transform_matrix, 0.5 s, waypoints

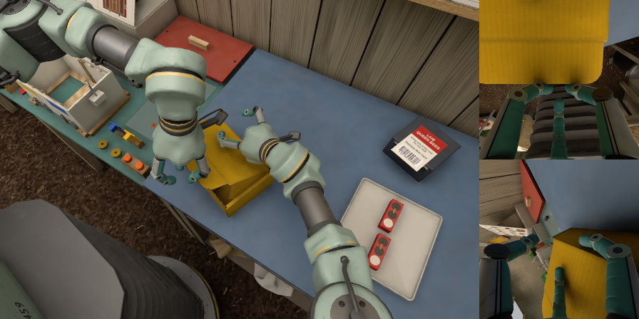R 605 3 900, 23 82 -52, -79 -15 -59, 72, tips 0 -44 147, 38 22 146, -37 22 147. L 410 -17 990, -23 4 -97, 31 -94 -12, 23, tips 0 20 147, 16 -11 146, -17 -10 146. Base. Camera 313 -292 1524, 32 34 -88, 65 -76 -5
right matrix: 0.563 -0.793 0.232 0.605 -0.548 -0.148 0.823 0.003 -0.619 -0.590 -0.518 0.900; gripper: 0.072; thumb: 0.000 -0.044 0.147; index: 0.038 0.022 0.146; middle: -0.037 0.022 0.147
left matrix: 0.922 0.311 -0.231 0.410 0.329 -0.943 0.045 -0.017 -0.204 -0.117 -0.972 0.990; gripper: 0.023; thumb: 0.000 0.020 0.147; index: 0.016 -0.011 0.146; middle: -0.017 -0.010 0.146
base: 0.000 0.000 0.000

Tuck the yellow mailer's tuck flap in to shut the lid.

right matrix: 0.565 -0.792 0.233 0.604 -0.549 -0.150 0.822 0.003 -0.616 -0.592 -0.519 0.900; gripper: 0.073; thumb: 0.000 -0.044 0.146; middle: -0.038 0.024 0.146
left matrix: 0.941 0.320 -0.108 0.402 0.324 -0.946 0.021 -0.015 -0.095 -0.055 -0.994 0.946; gripper: 0.025; index: 0.019 -0.010 0.147; middle: -0.017 -0.010 0.147
